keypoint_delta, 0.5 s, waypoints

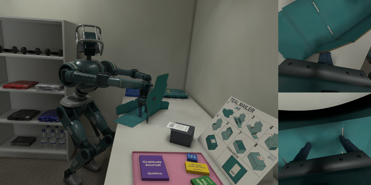R 63 487 1274, 2 100 -1, -42 0 -91, 95. L 85 474 1532, -2 92 -39, -97 -11 -22, 0. Base. Camera 502, 2 25 97, 100 -7 0

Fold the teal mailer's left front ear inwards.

R499518501495502502495497493 L537498413457500518459510531 B500500500
